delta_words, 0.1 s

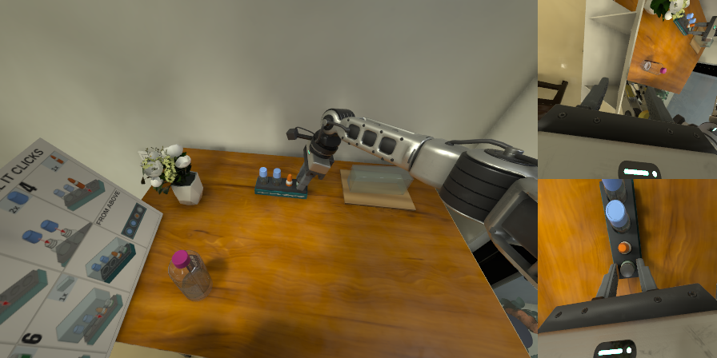R 95 457 450, -31 95 2, 6 0 100, 32. L -460 205 132, 49 85 20, 86 -50 3, 64. Base. Camera 506, 0 70 71, 100 0 0

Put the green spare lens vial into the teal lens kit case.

R right 5 up 13 B500500500
